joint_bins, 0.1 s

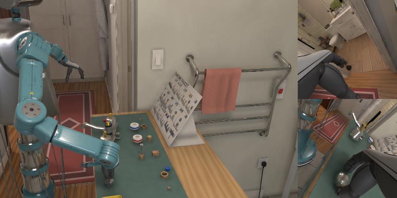R joints -37 51 26 76 104 -69 -103, 183 -531 34, 0 0 -100, 54 84 1, 48, tips 15 15 124, 24 78 125, 6 78 125. L joints 49 79 -80 131 23 -62 83, 371 335 162, 0 0 -100, -98 -20 0, 96, tips 15 12 123, 21 -106 124, 4 -106 125. Torso joints 482. Base. Camera -210 -1383 780, 52 76 -39, 83 -55 2

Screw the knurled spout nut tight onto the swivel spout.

129 128 127 127 128 128 127 128 128 128 128 128 128 128 128 128 128 128 128 128 128 128 128 128 255 128 128 128 128 128 128 128 128 128 128 128 128 128
